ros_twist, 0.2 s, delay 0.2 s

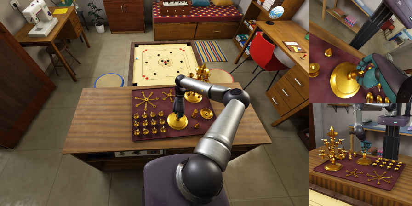R 487 -76 892, -1 0 -100, -99 17 1, 19, tips 11 29 123, 25 62 125, 8 64 125, -10 43 56, -22 41 51. Base. Head -6 54. Camera 15 145 1712, 58 -6 -81, -10 -100 0

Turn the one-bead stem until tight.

twist: {linear: {x: 0.001, y: 0.004, z: 0.000}, angular: {x: 0.00, y: 0.00, z: 0.00}}
gripper: {position: 0.004}
thumb: {thumb_x: 0.006, thumb_y: 0.000, thumb_z: 0.000}
index: {index_x: 0.000, index_y: 0.000, index_z: 0.000}
middle: {middle_x: 0.000, middle_y: 0.000, middle_z: 0.000}
ring: {ring_x: 0.000, ring_y: 0.000, ring_z: 0.000}
little: {little_x: 0.000, little_y: 0.000, little_z: 0.000}
cmd_vel: {linear: {x: 0.000, y: 0.000}, angular: {z: 0.00}}
head: {pan: 0.00, tilt: 0.00}
